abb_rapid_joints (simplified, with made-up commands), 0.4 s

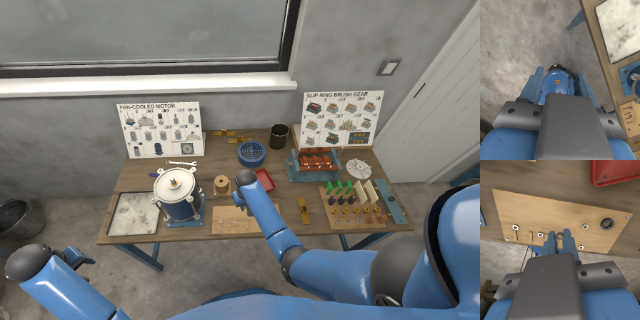R joints -13 10 81 0 -90 3, 486 -123 91, 0 1 -100, 17 -99 -1, 14. L joints 42 -6 122 0 -107 0, 332 442 224, 13 12 -98, 67 -75 0, 58. Torso joints 835. Base. Head -13 53. Camera 102 -16 953, 59 -13 -80, -22 -98 0
T_ROB_R: MoveAbsJ [-12.7,9.8,80.8,0.5,-90.4,2.8], v10, fine, tool0;
T_ROB_R: g_MoveTo 14.3;
T_ROB_L: MoveAbsJ [41.8,-5.8,122.4,-0.2,-106.7,-0.2], v10, fine, tool0;
T_ROB_L: g_MoveTo 57.5;
Set_torso [835.0];
Set_base [0.0,0.0,0.0];
Set_head [-12.6,52.8];

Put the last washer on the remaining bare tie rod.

T_ROB_R: MoveAbsJ [-12.8,9.8,81.0,0.4,-90.5,3.0], v200, fine, tool0;
T_ROB_R: g_MoveTo 11.4;
T_ROB_L: MoveAbsJ [42.0,-5.8,122.4,-0.1,-106.7,-0.3], v150, fine, tool0;
Set_base [31.0,-7.1,7.4];
Set_head [-12.5,52.7];
